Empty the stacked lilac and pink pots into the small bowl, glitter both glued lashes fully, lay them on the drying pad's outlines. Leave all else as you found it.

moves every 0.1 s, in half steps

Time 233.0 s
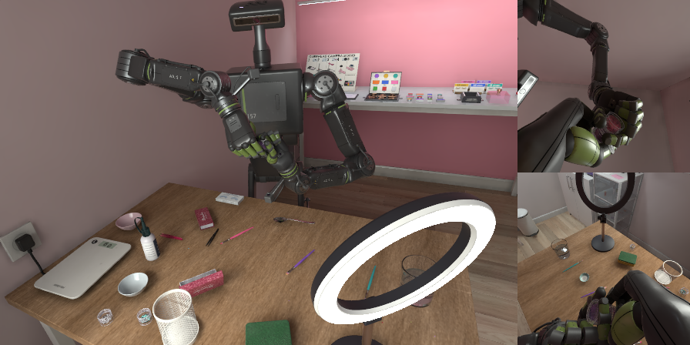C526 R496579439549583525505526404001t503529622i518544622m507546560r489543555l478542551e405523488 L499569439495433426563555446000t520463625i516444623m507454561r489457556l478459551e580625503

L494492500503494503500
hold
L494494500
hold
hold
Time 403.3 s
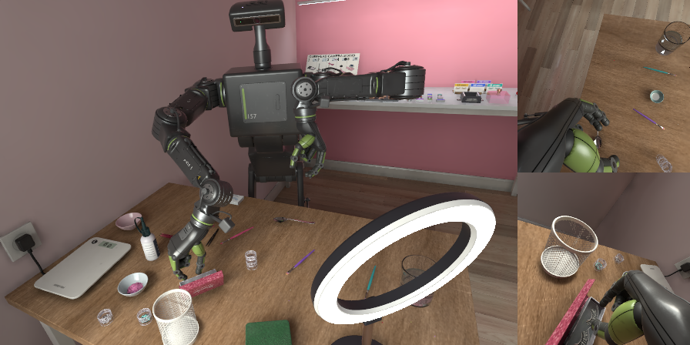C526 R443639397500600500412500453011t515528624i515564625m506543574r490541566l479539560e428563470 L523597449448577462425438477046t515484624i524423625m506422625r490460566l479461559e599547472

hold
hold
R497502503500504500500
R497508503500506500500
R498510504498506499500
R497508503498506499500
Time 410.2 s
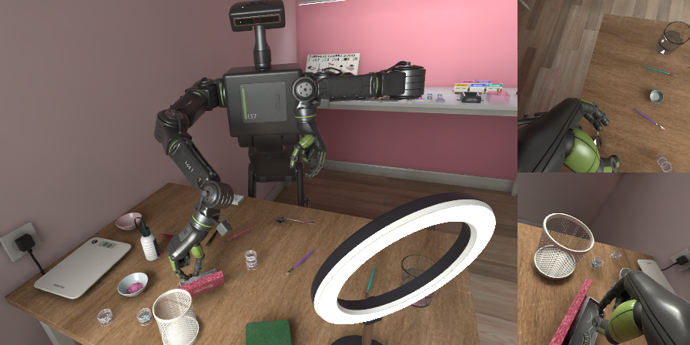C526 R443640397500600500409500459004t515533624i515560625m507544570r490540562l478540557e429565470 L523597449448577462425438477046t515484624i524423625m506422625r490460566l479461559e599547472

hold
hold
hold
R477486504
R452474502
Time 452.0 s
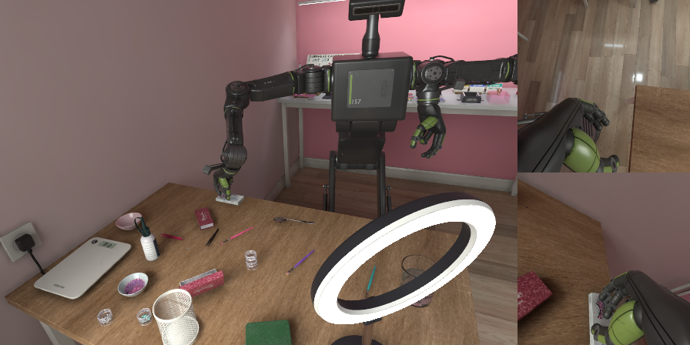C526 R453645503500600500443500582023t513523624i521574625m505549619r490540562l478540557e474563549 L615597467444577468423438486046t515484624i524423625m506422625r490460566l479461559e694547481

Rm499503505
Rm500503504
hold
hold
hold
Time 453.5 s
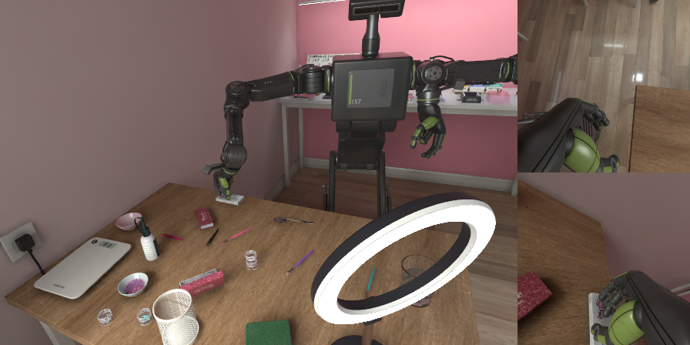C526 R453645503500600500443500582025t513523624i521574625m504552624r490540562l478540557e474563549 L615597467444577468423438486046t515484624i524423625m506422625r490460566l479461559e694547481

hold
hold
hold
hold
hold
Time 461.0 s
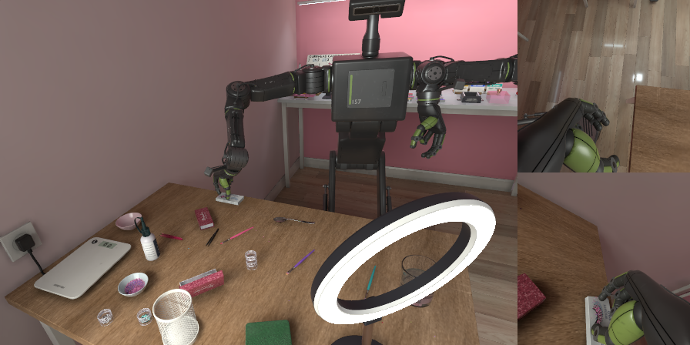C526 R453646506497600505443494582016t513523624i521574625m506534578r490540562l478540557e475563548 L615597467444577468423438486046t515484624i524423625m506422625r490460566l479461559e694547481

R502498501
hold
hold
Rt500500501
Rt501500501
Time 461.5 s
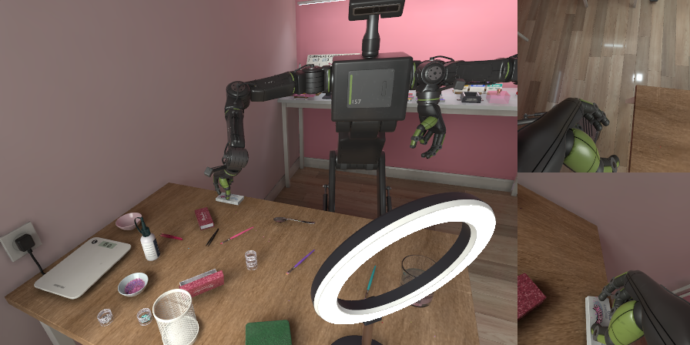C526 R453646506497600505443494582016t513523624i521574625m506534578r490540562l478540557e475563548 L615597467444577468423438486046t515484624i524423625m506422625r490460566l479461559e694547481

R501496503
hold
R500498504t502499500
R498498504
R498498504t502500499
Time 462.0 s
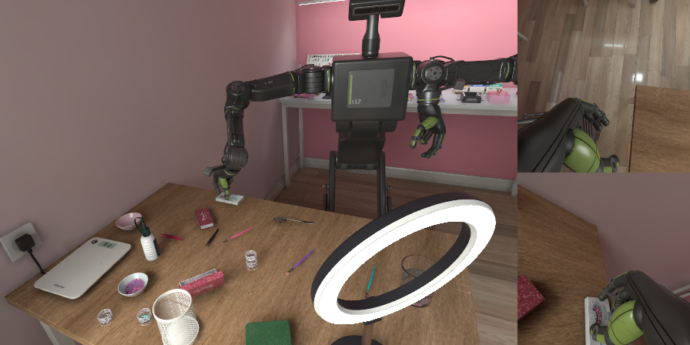C526 R452646506497600505443494582017t515522625i521574625m506534578r490540562l478540557e474563549 L615597467444577468423438486046t515484624i524423625m506422625r490460566l479461559e694547481

R500498506
R500498506t501501498
R498496504t499501499
R500496504t498500500
R501496503t497500501
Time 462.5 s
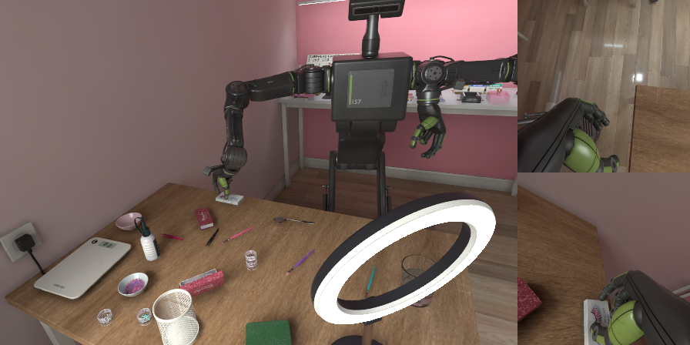C526 R452646508497600505443494582016t514523623i521574625m506534578r490540562l478540557e474563550 L615597467444577468423438486046t515484624i524423625m506422625r490460566l479461559e694547481

hold
hold
hold
hold
hold
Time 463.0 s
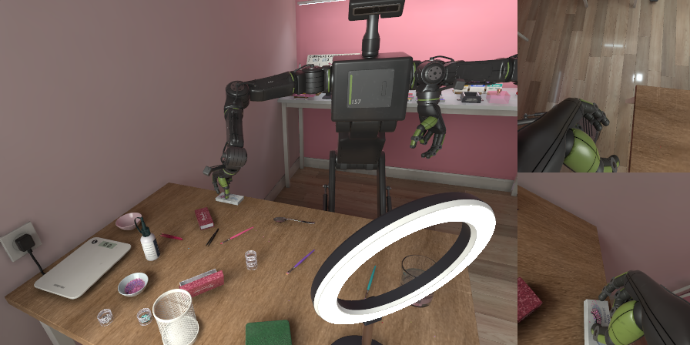C526 R451646507497600505443494582016t513523624i521574625m506534578r490540562l478540557e474563549 L615597467444577468423438486046t515484624i524423625m506422625r490460566l479461559e694547481

hold
hold
hold
hold
hold
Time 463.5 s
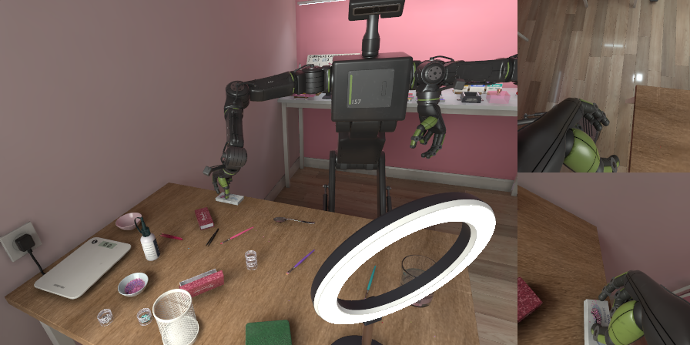C526 R452646507497600505443494582016t513523624i521574625m506534578r490540562l478540557e474563549 L615597467444577468423438486046t515484624i524423625m506422625r490460566l479461559e694547481

hold
hold
hold
hold
hold
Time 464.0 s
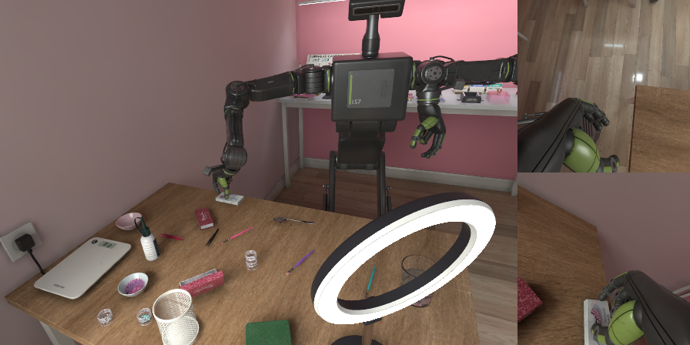C526 R452646507497600505443494582016t513523624i521574625m506534578r490540562l478540557e474563549 L615597467444577468423438486046t515484624i524423625m506422625r490460566l479461559e694547481

hold
hold
hold
hold
hold
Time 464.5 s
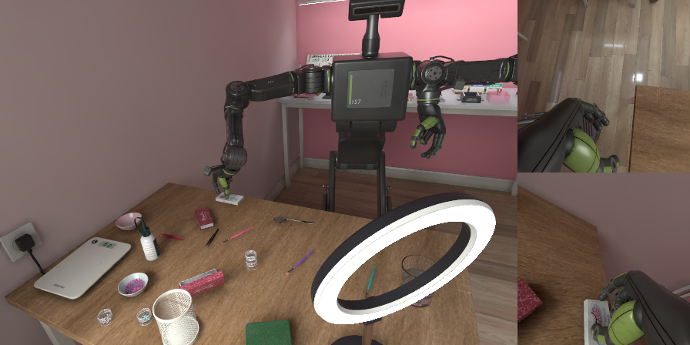C526 R452646507497600505443494582016t513523624i521574625m506534578r490540562l478540557e474563549 L615597467444577468423438486046t515484624i524423625m506422625r490460566l479461559e694547481

hold
hold
hold
hold
hold
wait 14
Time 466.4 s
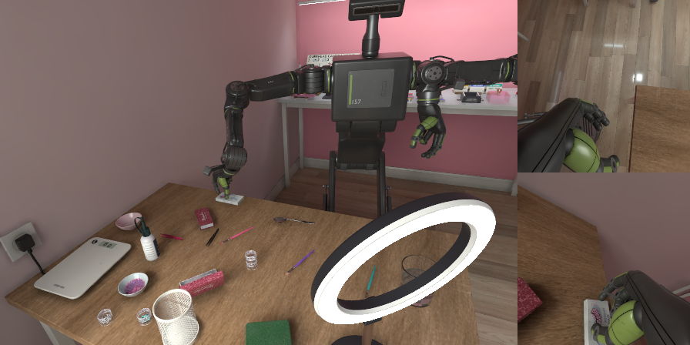C526 R452646507497600505443494582016t513523624i521574625m506534578r490540562l478540557e474563549 L615597467444577468423438486046t515484624i524423625m506422625r490460566l479461559e694547481

hold
hold
hold
hold
hold
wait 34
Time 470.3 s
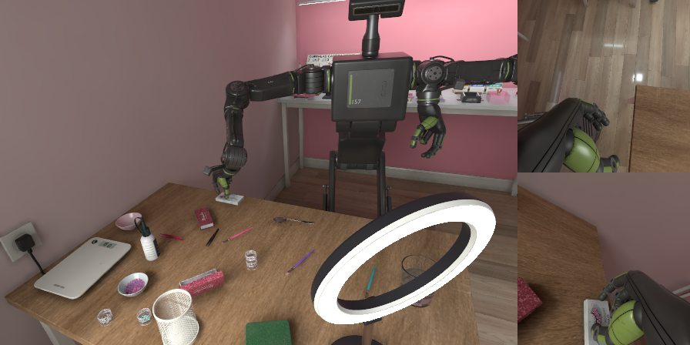C526 R452646507497600505443494582016t513523624i521574625m506534578r490540562l478540557e474563549 L615597467444577468423438486046t515484624i524423625m506422625r490460566l479461559e694547481

hold
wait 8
R502494501
R504492500498500499500
R506492496496500498500
R507492494494500498500
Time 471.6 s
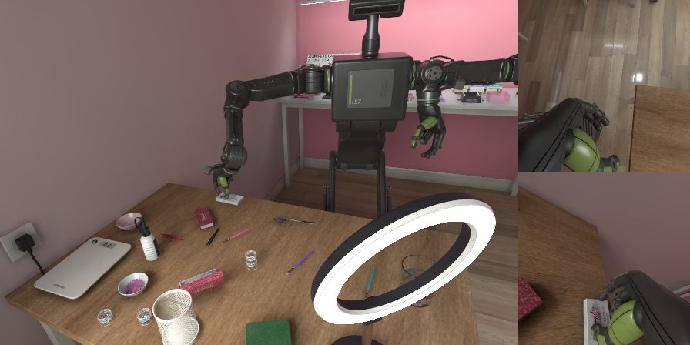C526 R452645507497600504443495582016t513523624i521574625m506534578r490540562l478540557e474562550 L615597467444577468423438486046t515484624i524423625m506422625r490460566l479461559e694547481

R507492492494500498500
R509494489494500498500
R510496485
R514496482
R515498478
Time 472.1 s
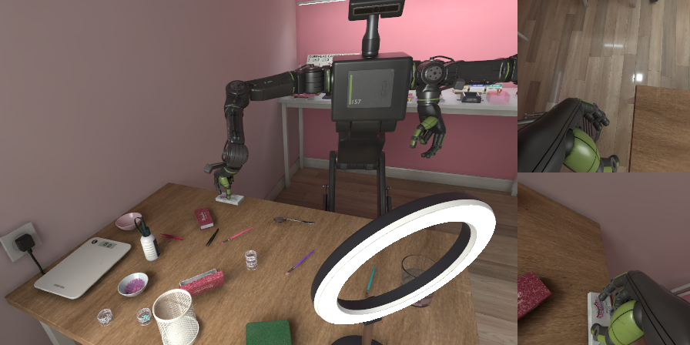C526 R454644503499600500443499582016t513523624i521574625m506534578r490540562l478540557e474562548 L615597467444577468423438486046t515484624i524423625m506422625r490460566l479461559e694547481

R515498478
R510498487
hold
hold
hold
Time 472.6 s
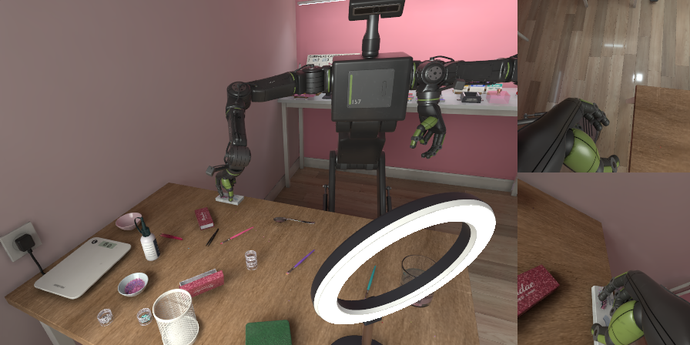C526 R456645499499600501443499582016t513523624i521574625m506534578r490540562l478540557e476563545 L615597467444577468423438486046t515484624i524423625m506422625r490460566l479461559e694547481

Rm500504511
Rm500505512
Rm500506512
Rm500507512
Rm500506510
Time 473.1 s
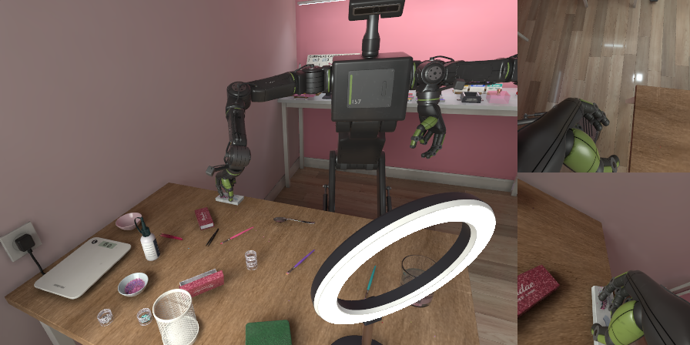C526 R456645499499600500443499582019t513523624i521574625m506540593r490540562l478540557e476563545 L615597467444577468423438486046t515484624i524423625m506422625r490460566l479461559e694547481

Rm499505509
Rm499503507
Rm500502506
Rm500501505
Rm500501505
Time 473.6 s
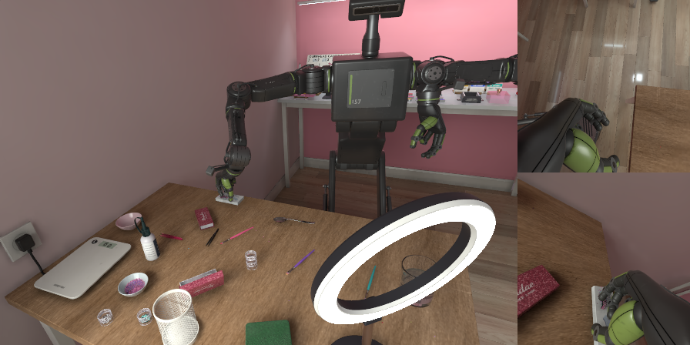C526 R456645499499600500443499582022t513523624i521574625m505546605r490540562l478540557e476563545 L615597467444577468423438486046t515484624i524423625m506422625r490460566l479461559e694547481

Rm500502505
Rm500502505
Rm500502505
Rm500502505
Rm500502505
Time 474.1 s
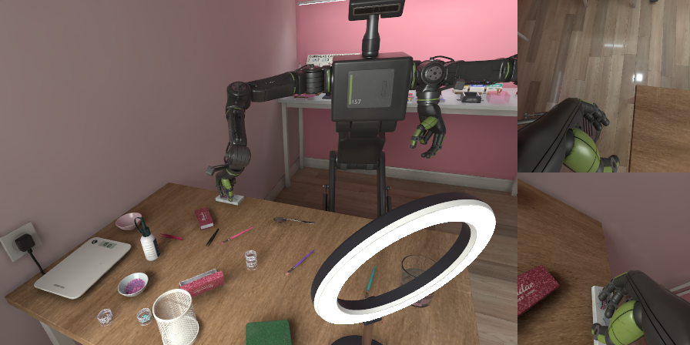C526 R456645499499600500443499582023t513523624i521574625m505549614r490540562l478540557e476563545 L615597467444577468423438486046t515484624i524423625m506422625r490460566l479461559e694547481

Rm500503505
Rm499503505
Rm499504505
R503498499498504499500m499504505
R502500496499506497500m500504504
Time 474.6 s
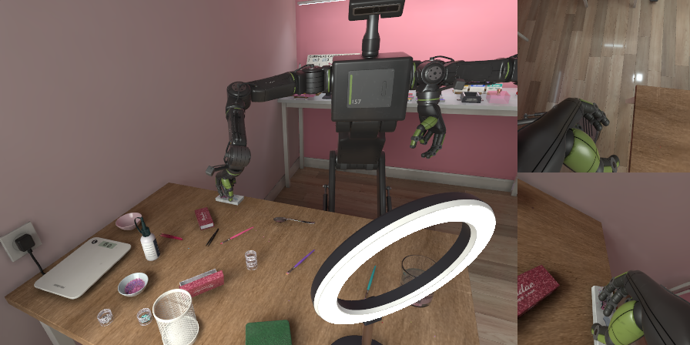C526 R456645499499600500444500583026t513523624i521574625m504554622r490540562l478540557e476563545 L615597467444577468423438486046t515484624i524423625m506422625r490460566l479461559e694547481

R502502496m500503503
R503502499500502500500
hold
R502500501
hold
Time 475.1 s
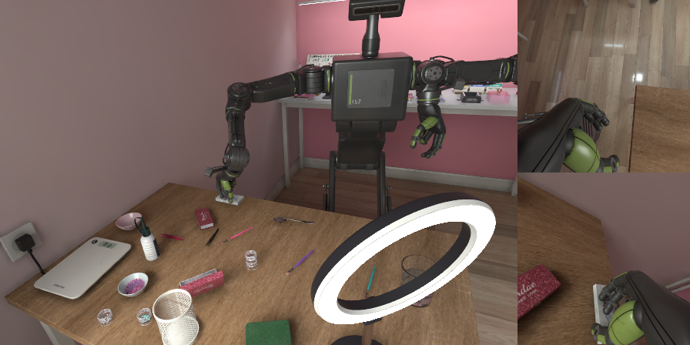C526 R456646499500600500446500584027t513523624i521574625m504557625r490540562l478540557e476563544 L615597467444577468423438486046t515484624i524423625m506422625r490460566l479461559e694547481

R502500501
R501500503
R501500503
R501500503
R502500501
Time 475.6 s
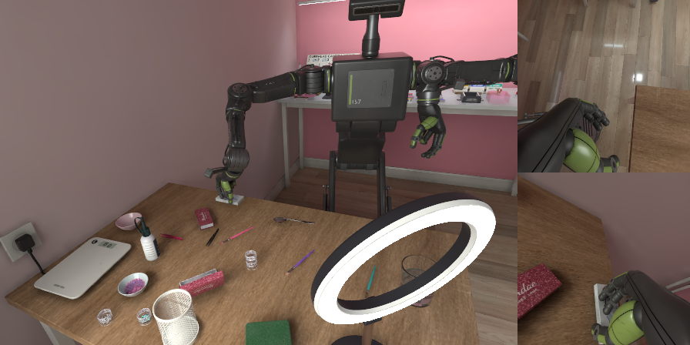C526 R456647499500600500446500584027t513523624i521574625m504557625r490540562l478540557e476564544 L615597467444577468423438486046t515484624i524423625m506422625r490460566l479461559e694547481

hold
hold
Ri500500501
hold
hold
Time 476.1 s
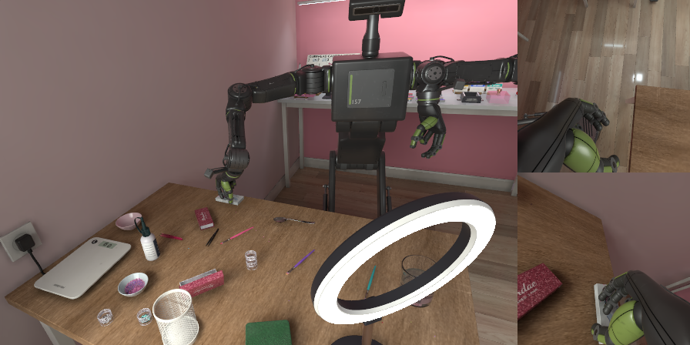C526 R456646499500600500446500584027t513523624i521574626m504557625r490540562l478540557e476564544 L615597467444577468423438486046t515484624i524423625m506422625r490460566l479461559e694547481

Ri499500500
hold
Ri499500499
Ri500501499
Ri501501498
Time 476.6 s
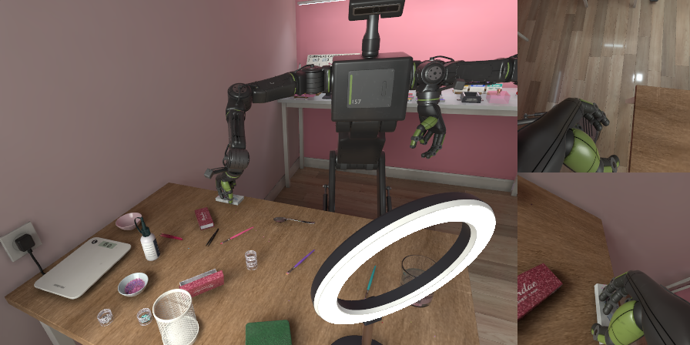C526 R456647498500600500446500584027t513523624i520574625m504557625r490540562l478540557e476564544 L615597467444577468423438486046t515484624i524423625m506422625r490460566l479461559e694547481

R503496503
Ri501500500
R498496504500502500500i500500501
R497496503500504500500
R497496503500506500500
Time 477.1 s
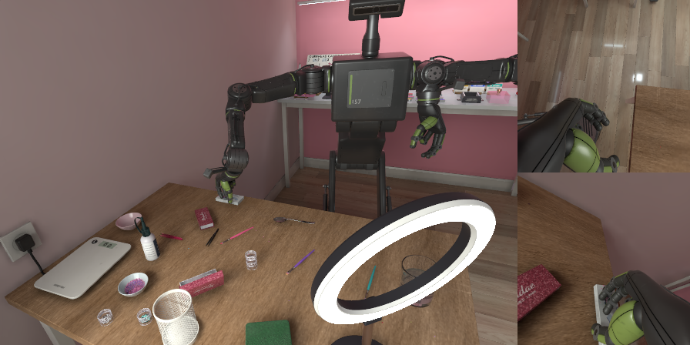C526 R455646499500600500447500585028t513523624i521574625m504557625r490540562l478540557e476564544 L615597467444577468423438486046t515484624i524423625m506422625r490460566l479461559e694547481

R498496504500508500500
R498498504500508500500
R498498504498506499500
hold
R499496502
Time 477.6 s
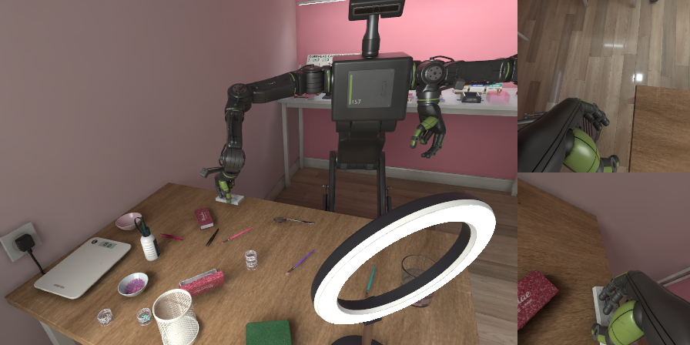C526 R455647500501600500452501588028t513523624i521574625m504557625r490540562l478540557e476564544 L615597467444577468423438486046t515484624i524423625m506422625r490460566l479461559e694547481

R502496501499500502500
hold
hold
hold
hold
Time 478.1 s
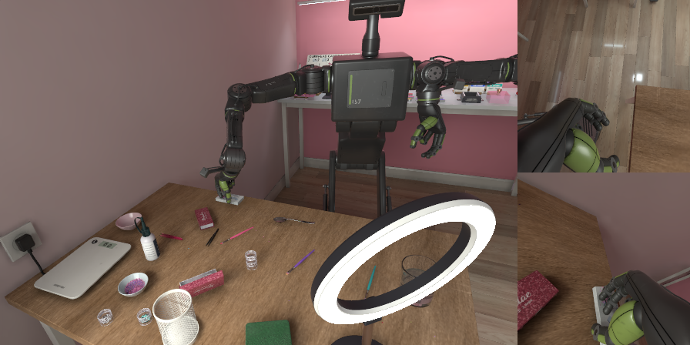C526 R455646500500600499452501588028t513523624i521574625m504557625r490540562l478540557e476564544 L615597467444577468423438486046t515484624i524423625m506422625r490460566l479461559e694547481

hold
R499496502500502500500
R497496501500504500500
R497498501500504500500
R499498502500504500500
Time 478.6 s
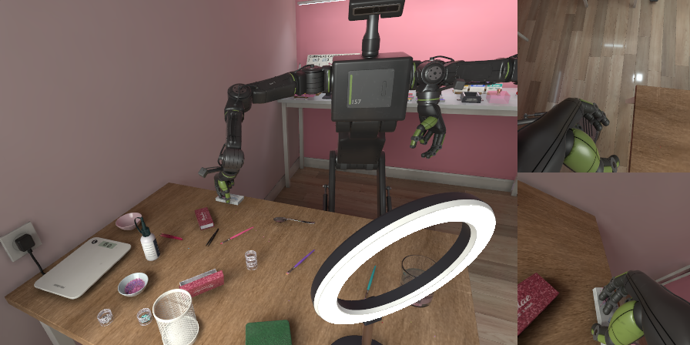C526 R454646500500600499454501589028t513523624i521574625m504557625r490540562l478540557e476564544 L615597467444577468423438486046t515484624i524423625m506422625r490460566l479461559e694547481

hold
hold
R502496501
R503494499
R503490497
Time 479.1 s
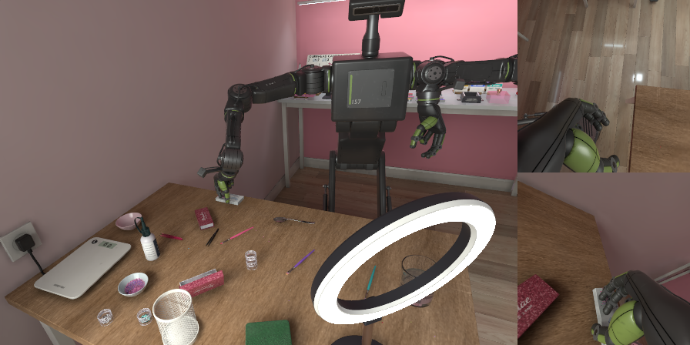C526 R454646499500600499455501589028t513523624i521574625m504557625r490540562l478540557e476564544 L615597467444577468423438486046t515484624i524423625m506422625r490460566l479461559e694547481

R503486497
R503478499
R502468501
R502460501
R504458502
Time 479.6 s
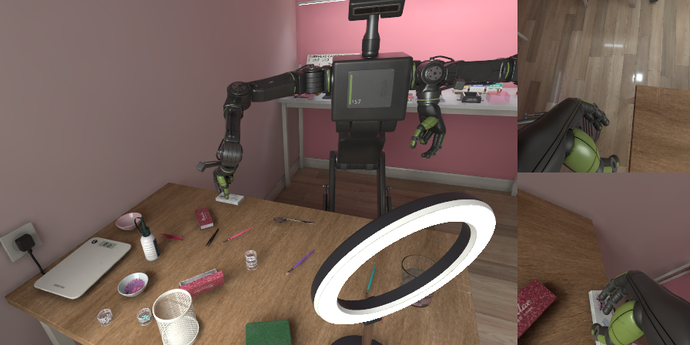C526 R454640499501600499455501589028t513523624i521574625m504557625r490540562l478540557e476562545 L615597467444577468423438486046t515484624i524423625m506422625r490460566l479461559e694547481

R502470501
hold
hold
hold
hold
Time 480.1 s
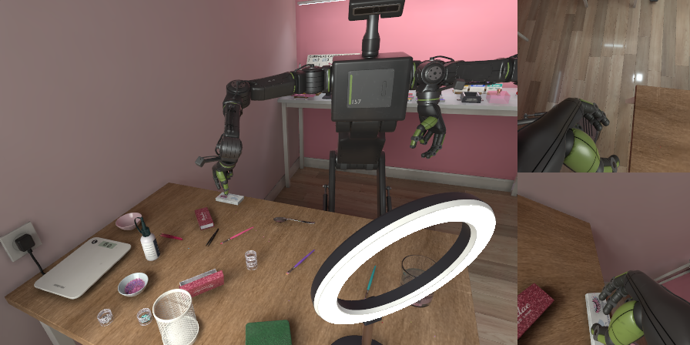C526 R454636499501600499455501589028t513523624i521574625m504557625r490540562l478540557e475561546 L615597467444577468423438486046t515484624i524423625m506422625r490460566l479461559e694547481

hold
hold
hold
hold
hold
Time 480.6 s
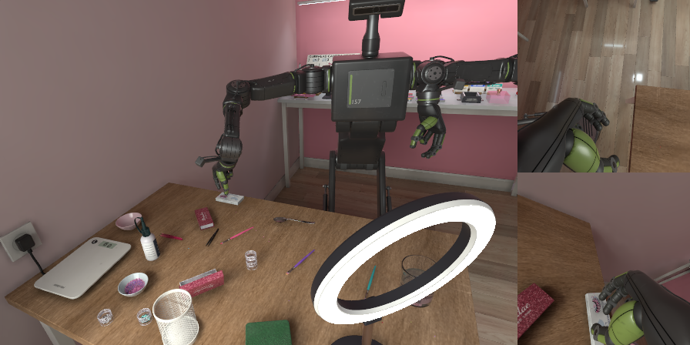C526 R454636499501600499455501589028t513523624i521574625m504557625r490540562l478540557e475561546 L615597467444577468423438486046t515484624i524423625m506422625r490460566l479461559e694547481

hold
hold
hold
hold
hold
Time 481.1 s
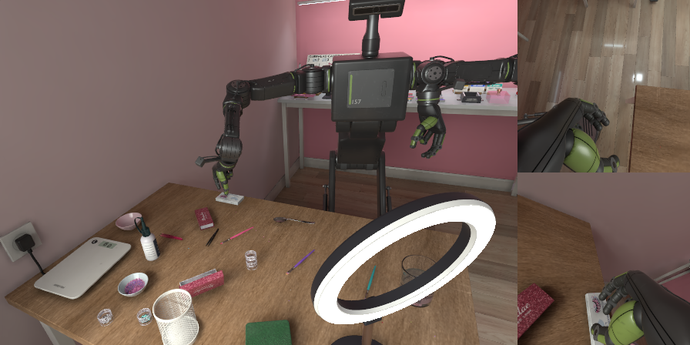C526 R454636499501600499455501589028t513523624i521574625m504557625r490540562l478540557e475561546 L615597467444577468423438486046t515484624i524423625m506422625r490460566l479461559e694547481

hold
hold
hold
hold
hold
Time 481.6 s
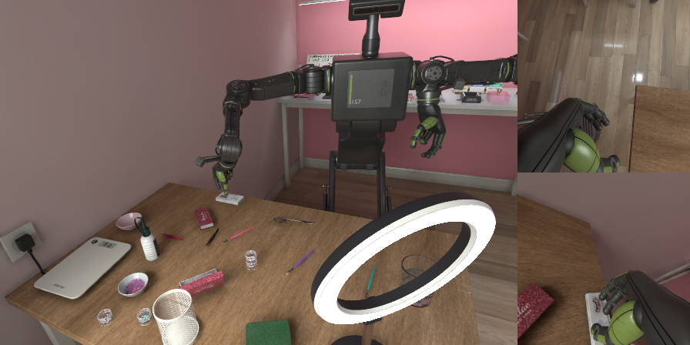C526 R454636499501600499455501589028t513523624i521574625m504557625r490540562l478540557e475561546 L615597467444577468423438486046t515484624i524423625m506422625r490460566l479461559e694547481

hold
hold
hold
hold
hold
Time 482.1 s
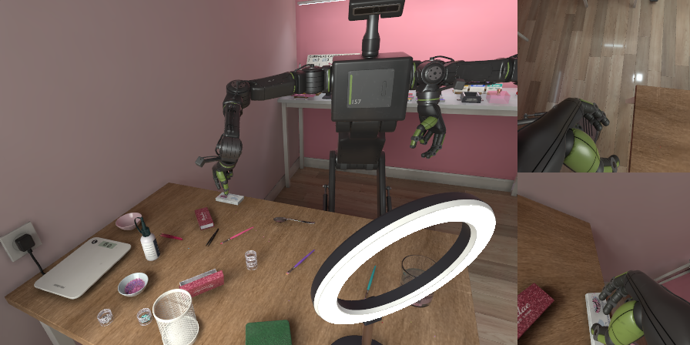C526 R454636499501600499455501589028t513523624i521574625m504557625r490540562l478540557e475561546 L615597467444577468423438486046t515484624i524423625m506422625r490460566l479461559e694547481

hold
hold
hold
hold
hold
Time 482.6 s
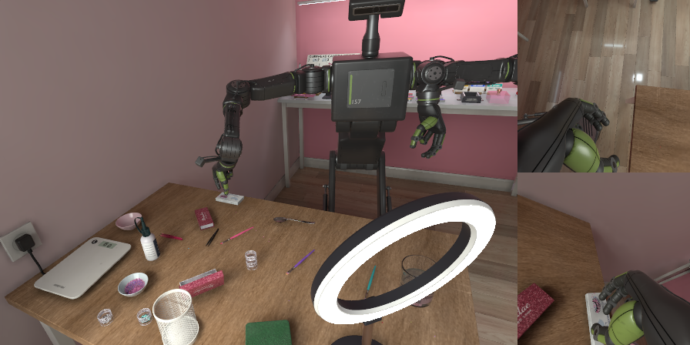C526 R454636499501600499455501589028t513523624i521574625m504557625r490540562l478540557e475561546 L615597467444577468423438486046t515484624i524423625m506422625r490460566l479461559e694547481

hold
hold
hold
hold
hold
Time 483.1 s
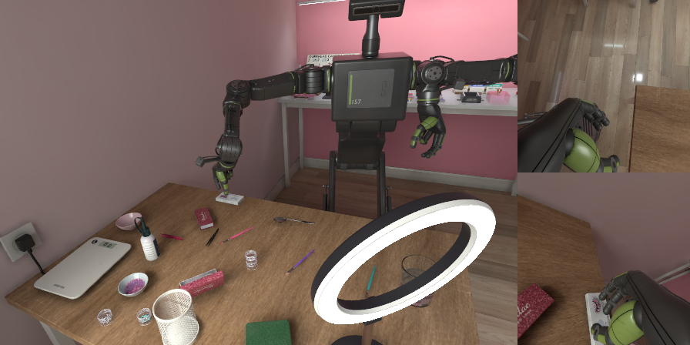C526 R454636499501600499455501589028t513523624i521574625m504557625r490540562l478540557e475561546 L615597467444577468423438486046t515484624i524423625m506422625r490460566l479461559e694547481

hold
hold
hold
hold
hold
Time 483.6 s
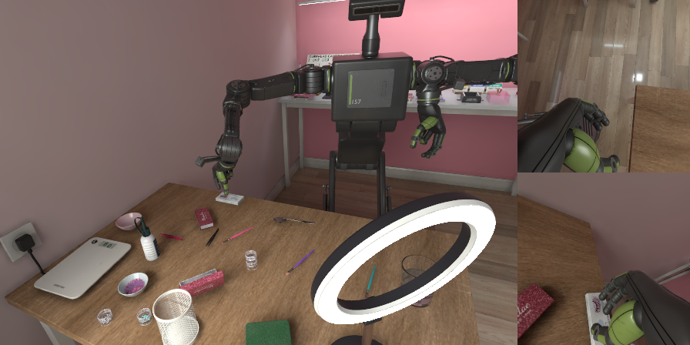C526 R454636499501600499455501589028t513523624i521574625m504557625r490540562l478540557e475561546 L615597467444577468423438486046t515484624i524423625m506422625r490460566l479461559e694547481

hold
hold
hold
hold
hold
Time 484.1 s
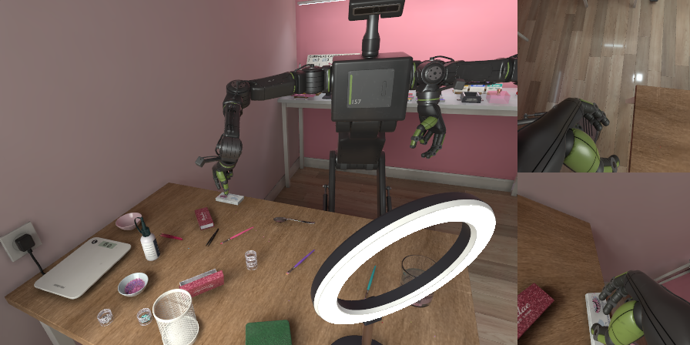C526 R454636499501600499455501589028t513523624i521574625m504557625r490540562l478540557e475561546 L615597467444577468423438486046t515484624i524423625m506422625r490460566l479461559e694547481

hold
hold
hold
hold
hold
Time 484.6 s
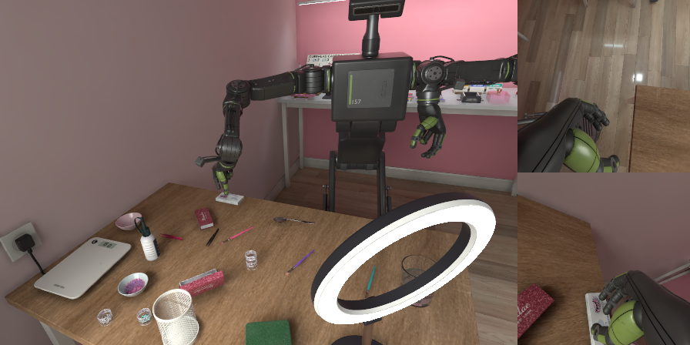C526 R454636499501600499455501589028t513523624i521574625m504557625r490540562l478540557e475561546 L615597467444577468423438486046t515484624i524423625m506422625r490460566l479461559e694547481

hold
hold
hold
hold
hold
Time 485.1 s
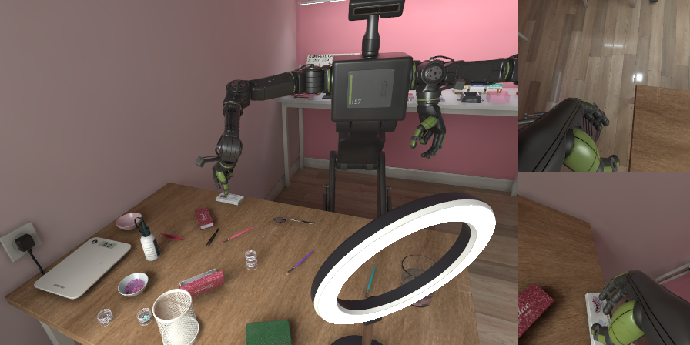C526 R454636499501600499455501589028t513523624i521574625m504557625r490540562l478540557e475561546 L615597467444577468423438486046t515484624i524423625m506422625r490460566l479461559e694547481

hold
hold
hold
hold
hold
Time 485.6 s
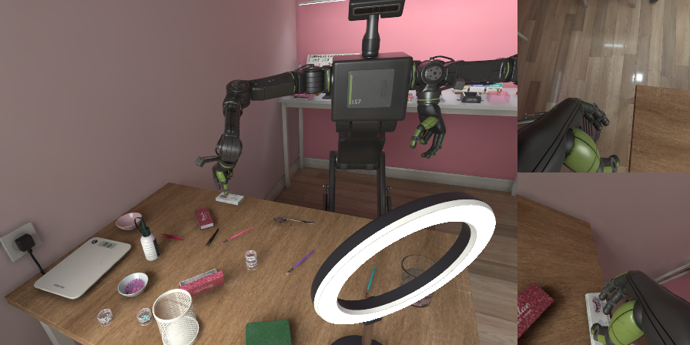C526 R454636499501600499455501589028t513523624i521574625m504557625r490540562l478540557e475561546 L615597467444577468423438486046t515484624i524423625m506422625r490460566l479461559e694547481

hold
hold
hold
hold
hold
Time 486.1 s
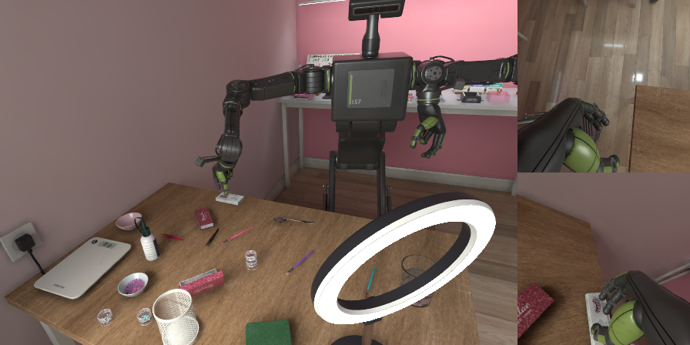C526 R454636499501600499455501589028t513523624i521574625m504557625r490540562l478540557e475561546 L615597467444577468423438486046t515484624i524423625m506422625r490460566l479461559e694547481

hold
hold
hold
hold
hold
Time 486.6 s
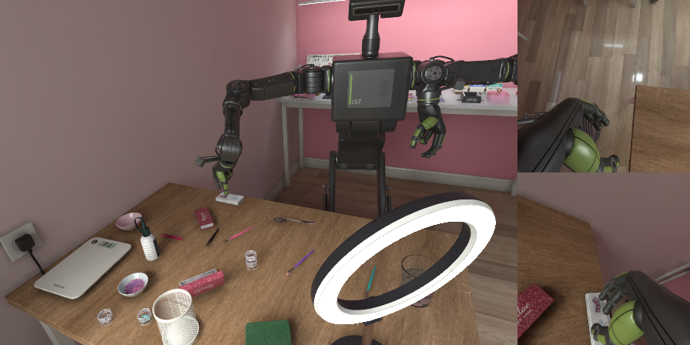C526 R454636499501600499455501589028t513523624i521574625m504557625r490540562l478540557e475561546 L615597467444577468423438486046t515484624i524423625m506422625r490460566l479461559e694547481

hold
hold
hold
hold
hold
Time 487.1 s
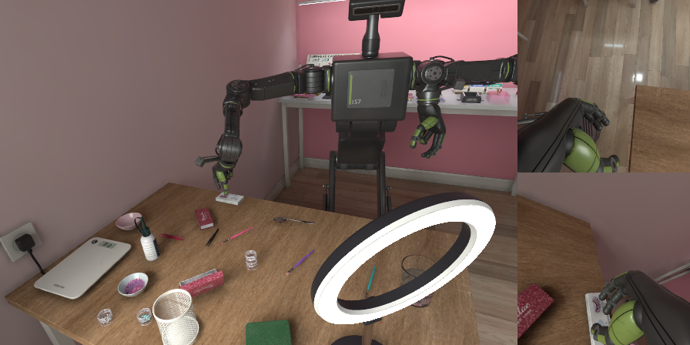C526 R454636499501600499455501589028t513523624i521574625m504557625r490540562l478540557e475561546 L615597467444577468423438486046t515484624i524423625m506422625r490460566l479461559e694547481

hold
hold
hold
hold
hold
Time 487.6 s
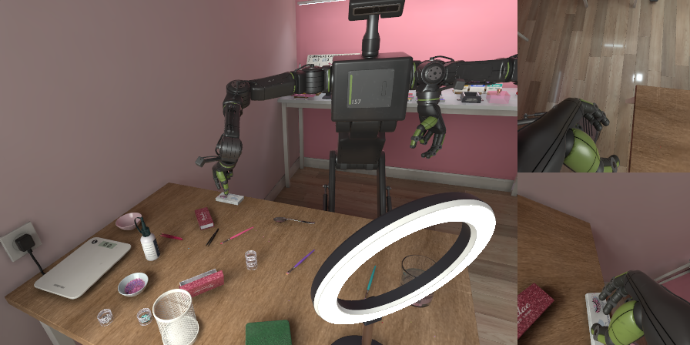C526 R454636499501600499455501589028t513523624i521574625m504557625r490540562l478540557e475561546 L615597467444577468423438486046t515484624i524423625m506422625r490460566l479461559e694547481

hold
hold
hold
hold
hold
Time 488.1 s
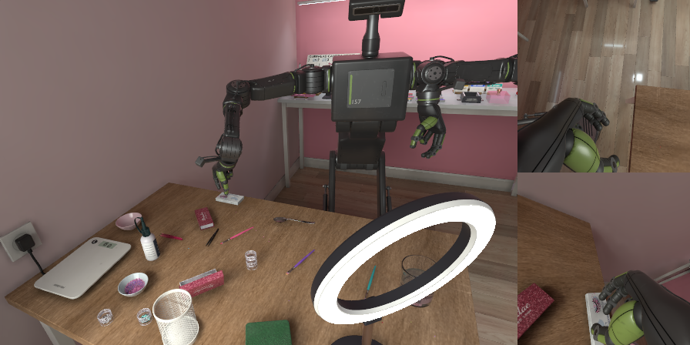C526 R454636499501600499455501589028t513523624i521574625m504557625r490540562l478540557e475561546 L615597467444577468423438486046t515484624i524423625m506422625r490460566l479461559e694547481

hold
hold
hold
hold
hold
